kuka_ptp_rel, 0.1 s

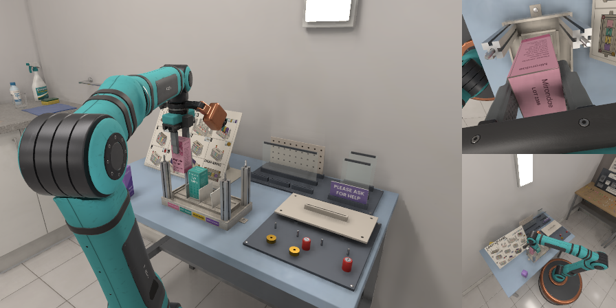R joints -18 -21 113 0 88 113, 421 115 1016, 0 1 -100, 99 -10 0, 43. Base. Camera -402 -427 1377, 85 37 -37, 40 -92 -1

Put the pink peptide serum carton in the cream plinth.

PTP_REL {A1 0.34, A2 -0.11, A3 0.08, A4 -0.04, A5 0.01, A6 0.42}
GRIP(32.9)
